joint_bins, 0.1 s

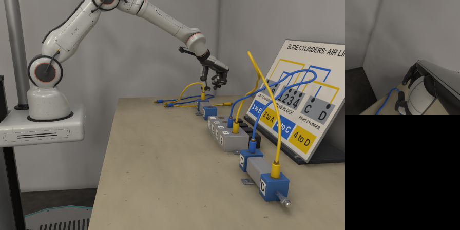R joints -7 35 84 -148 -29 154, 798 153 28, 4 4 -100, 93 36 5, 10, tips 25 45 154, 25 89 157, 9 62 104, -14 57 92, -31 56 81. Torso joints 447. Base. Camera 244 -1207 332, 24 93 -28, 97 -25 0

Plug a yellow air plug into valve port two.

130 113 148 140 144 119 19 128 128 128 128 127 128 128 128 128 128 128 129 128 128 128 128 128 128 128
